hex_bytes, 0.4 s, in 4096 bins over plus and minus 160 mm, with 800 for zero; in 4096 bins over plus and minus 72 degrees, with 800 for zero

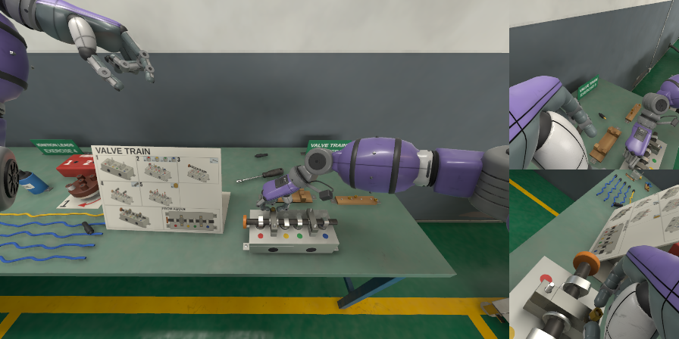R 58 465 315, -3 100 0, -100 -3 0, 9, tips 18 30 106, 18 64 108, 6 44 74, -10 40 66. L -224 87 344, 49 77 -40, -64 0 -77, 25, tips 15 -19 125, 15 -75 125, 6 -43 74, -10 -40 66. Base. Head 0 42. Camera 575, 0 67 74, 100 0 0

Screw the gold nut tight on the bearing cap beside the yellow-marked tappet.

8128158057F9829385E84800800800800800800800800800800800800800800800800800800BD9800800800800800800800800800800800800800800800800800
